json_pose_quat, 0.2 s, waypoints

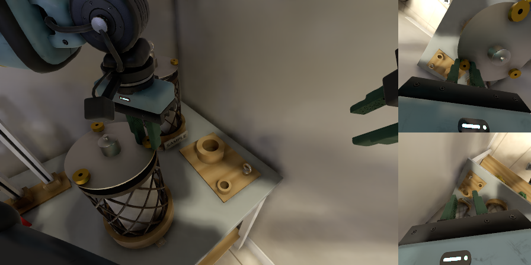R 434 -128 1177, 47 15 -87, -86 -12 -49, 36. L 388 196 1087, 0 0 -100, 8 100 0, 23. Base. Head 18 44. Camera 175 25 1352, 68 22 -70, 31 -95 0
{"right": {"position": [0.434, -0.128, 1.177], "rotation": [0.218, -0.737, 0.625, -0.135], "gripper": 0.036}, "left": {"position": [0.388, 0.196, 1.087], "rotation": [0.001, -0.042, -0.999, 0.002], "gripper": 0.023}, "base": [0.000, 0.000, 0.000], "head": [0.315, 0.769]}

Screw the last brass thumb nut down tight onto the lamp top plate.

{"right": {"position": [0.433, -0.127, 1.177]}, "left": {"position": [0.388, 0.197, 1.087], "rotation": [0.001, -0.276, -0.961, 0.002], "gripper": 0.014}, "head": [0.313, 0.769]}
